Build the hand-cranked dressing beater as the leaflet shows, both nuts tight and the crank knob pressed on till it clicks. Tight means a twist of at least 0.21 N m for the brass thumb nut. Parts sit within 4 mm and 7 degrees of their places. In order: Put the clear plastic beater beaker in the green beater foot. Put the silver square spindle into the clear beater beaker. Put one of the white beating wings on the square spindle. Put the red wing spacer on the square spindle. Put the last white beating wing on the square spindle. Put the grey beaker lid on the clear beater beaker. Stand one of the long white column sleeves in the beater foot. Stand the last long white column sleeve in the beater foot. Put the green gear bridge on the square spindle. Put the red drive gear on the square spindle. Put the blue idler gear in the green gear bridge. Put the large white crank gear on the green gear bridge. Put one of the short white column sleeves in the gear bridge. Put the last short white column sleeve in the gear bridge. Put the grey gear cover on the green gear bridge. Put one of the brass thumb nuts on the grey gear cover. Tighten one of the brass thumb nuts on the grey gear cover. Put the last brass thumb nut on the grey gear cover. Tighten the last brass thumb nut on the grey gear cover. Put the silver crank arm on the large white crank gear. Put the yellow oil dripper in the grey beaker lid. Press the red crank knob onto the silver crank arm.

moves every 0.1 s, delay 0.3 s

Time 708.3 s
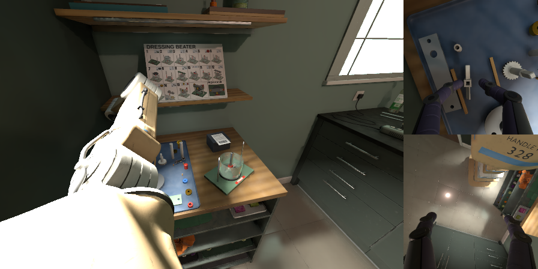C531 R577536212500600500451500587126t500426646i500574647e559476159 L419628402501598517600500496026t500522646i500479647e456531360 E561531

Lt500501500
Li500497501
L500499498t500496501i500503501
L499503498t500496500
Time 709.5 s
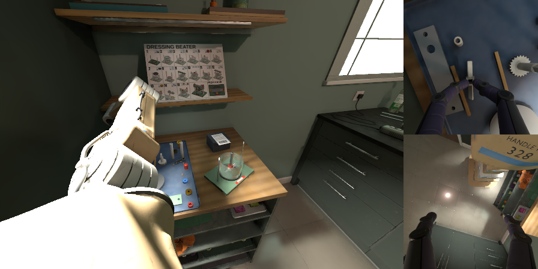C531 R577536212500600500451500587126t500426646i500574647e559476159 L418634401501599517600500495002t500510646i500491647e453534360 E561531

L500501499t500493497i500510496
Lt500495498i500505498
Lt500491496i500511495
Lt500487494i500518491
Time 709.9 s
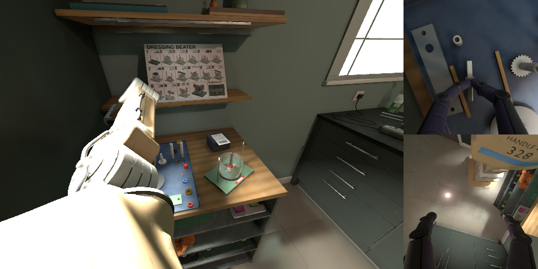C531 R577536213500600500451500587126t500426646i500574647e559476160 L418635401501599517600500495000t500507646i500495646e453534360 E561531

Lt500486493i500519490
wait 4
L501499500
L503499503
L505499506
L507500507
L508500508
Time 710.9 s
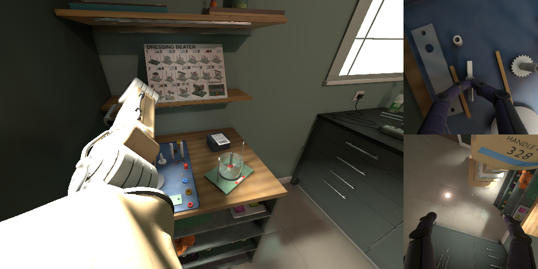C531 R577536212500600500451500587126t500426646i500574647e559476160 L418635402501599517600500495000t500506646i500495646e453535361 E561531

L507500508i500518491
L506500506t500491496i500512495
Lt500492497i500510496
Lt500491496i500512494
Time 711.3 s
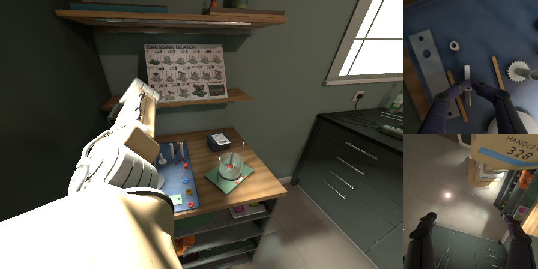C531 R577536213500600500451500587126t500426646i500574647e559476160 L421634405501599517600500495000t500506646i500496646e454535361 E561531

Lt500493497i500509496
Lt500497498i500504498
Lt500499498i500502498
Lt500503499i500498499
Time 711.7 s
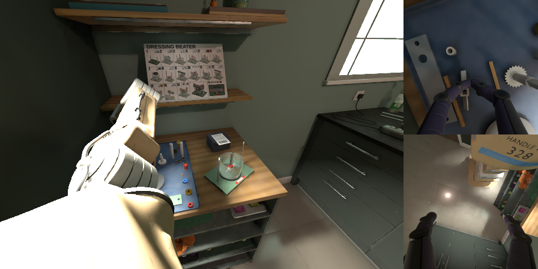C531 R577536212500600500451500587126t500426646i500574647e559476159 L422635406501599517600500495000t500506646i500495646e454535360 E561531

Lt500507500i500492500
Lt500508500i500491501
hold
Lt500502500
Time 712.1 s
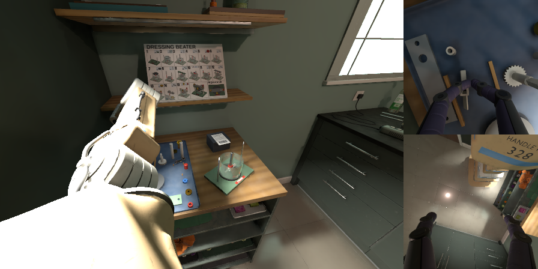C531 R577536212500600500451500587126t500426646i500574647e559476159 L422635406501599517600500495000t500509645i500493646e454535360 E561531

L500495499i500499500
L500490499
L500487498t500508501i500492500
L500488498501500501500
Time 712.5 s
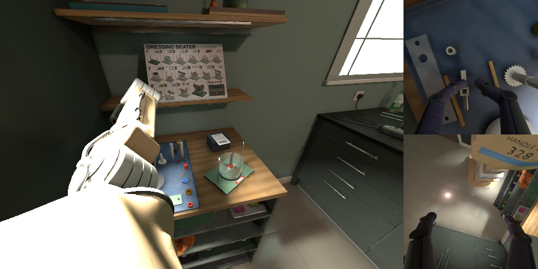C531 R577536212500600500451500587126t500426646i500574647e559476159 L422635406501599517600500495013t500516646i500485647e454535360 E561531

L500491498
L500494498t500502500
hold
hold
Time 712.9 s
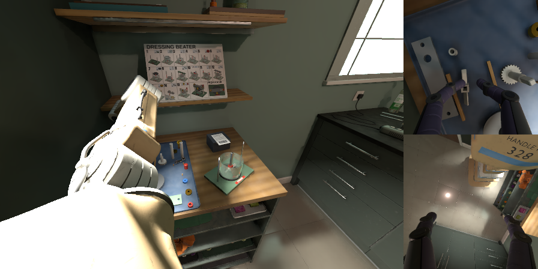C531 R577536212500600500451500587126t500426646i500574647e559476159 L422630406501598518600500495026t500522646i500479647e456532360 E561531

hold
L496498494
L492497489499499500500t500498500i500501500
L491496488500498500500t500495498i500507498
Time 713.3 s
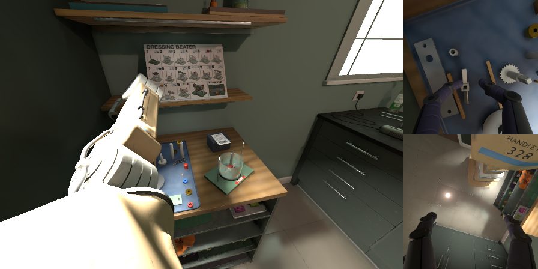C531 R577536212500600500451500587126t500426646i500574647e559476159 L422630406500598518600500495029t500523646i500477647e456532360 E561531

L492497490500498499500t500499500i500501500
L495497493t500495499i500508498
Lt500501500i500500501
Lt500501500
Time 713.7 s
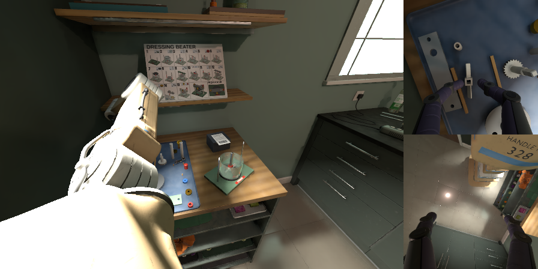C531 R577536212500600500451500587126t500426646i500574647e559476159 L419629402500598517600500497022t500520645i500481646e456531360 E561531

Li500497501
L500500499
L499507499
L499514498
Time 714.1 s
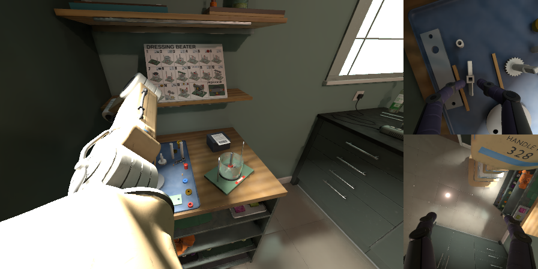C531 R577536212500600500451500587126t500426646i500574647e559476159 L419629401501599517600500497022t500520646i500481647e455531360 E561531

L499515498
L500512499
L500506499
hold
